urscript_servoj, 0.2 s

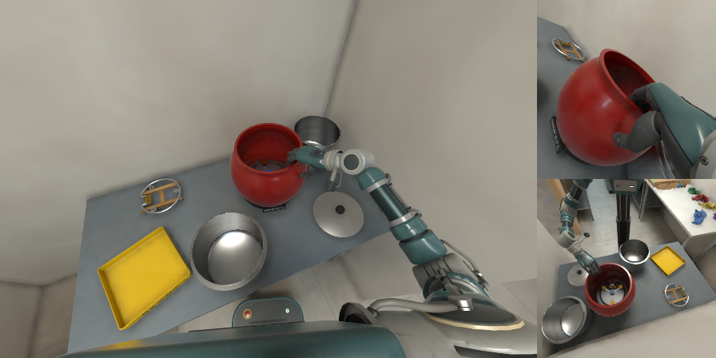R joints 15 40 -20 101 74 -51 -37, 539 -136 247, 22 26 -94, 59 73 34, 43, tips 15 18 124, 21 76 125, 4 76 125, -12 76 122, -28 79 109. Torso joints 857. Base. Head -4 56. Camera 124 -9 816, 56 -4 -83, -7 -100 0
servoj([0.2608, 0.7033, -0.3515, 1.7654, 1.2838, -0.8824, -0.6459])
rq_move(142)
set_thumb([0.015, 0.018, 0.124])
set_index([0.021, 0.076, 0.125])
set_middle([0.004, 0.076, 0.125])
set_ring([-0.012, 0.076, 0.122])
set_little([-0.028, 0.079, 0.109])
set_torso([0.857])
set_base([0.000, 0.000, 0.0000])
set_head([-0.0698, 0.9765])

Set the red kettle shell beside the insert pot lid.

rq_move(162)
set_thumb([0.015, 0.021, 0.124])
set_index([0.021, 0.072, 0.125])
set_middle([0.004, 0.071, 0.125])
set_ring([-0.012, 0.071, 0.122])
set_little([-0.028, 0.080, 0.109])
set_base([0.000, 0.000, -0.0006])
